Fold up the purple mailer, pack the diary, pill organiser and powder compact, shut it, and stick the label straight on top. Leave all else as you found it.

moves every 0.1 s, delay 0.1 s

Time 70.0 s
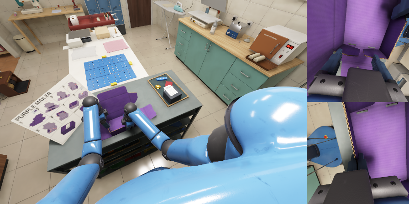C553 R452698337476596489458500591007e522649287 L417686343505600500543498410080e434641266

L506509489502500501500
L504509493
R499505501500503500533 L503509495
hold
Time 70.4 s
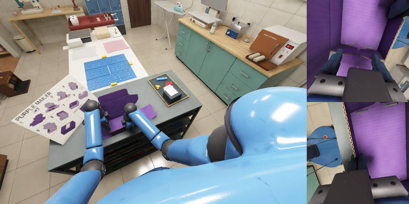C553 R452698337476596490458499591007e522649287 L418687341504600504543502410079e435643263

hold
R499505502499502499500
hold
L502510497
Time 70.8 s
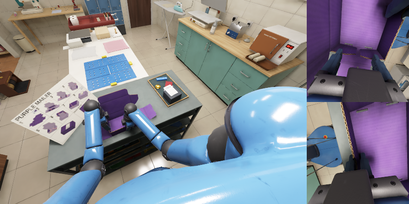C553 R452699337476597490459500591031e522649287 L418687340504600503543501410079e435643263

hold
hold
R500497500
R500485501
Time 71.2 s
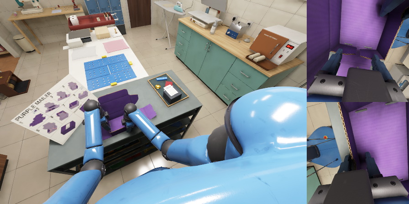C553 R452698337476597490460500592040e522649287 L418687340504600503543501410079e435643263

R500471501500502501500
R504460504499513502500
R511458507498525503500
R526471516497529504500
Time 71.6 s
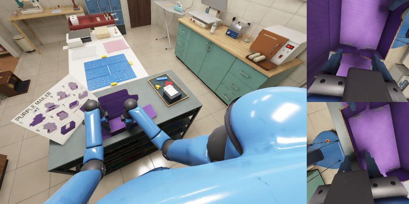C553 R455683339472596494479500598040e524649287 L418687340504600503543500410079e435643263

R540488525496529504460
R546497530495529505500
R546500532495529506500
R542502536495529507500
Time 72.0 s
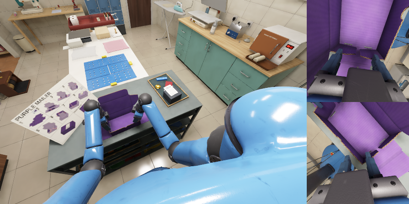C553 R474679351463593502523507597033e533651284 L418687340504600502543500410079e435643263

R538503540495529507500
R535504543494528507500
R534506545493528508500
R533507545493528509500
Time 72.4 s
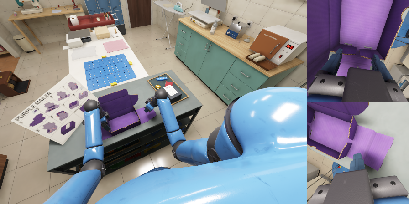C553 R490681369455588512560521577000e537651289 L418687340504600502543500410079e435643263

R531511545492527510500
R525521543491527511500
R518529536492525510500
R509521521496515506500
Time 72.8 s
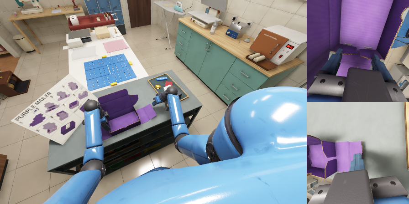C553 R502689387447583520580541543000e541649296 L418687340504600502543500410079e435643263

R502507507499505501500
hold
hold
hold
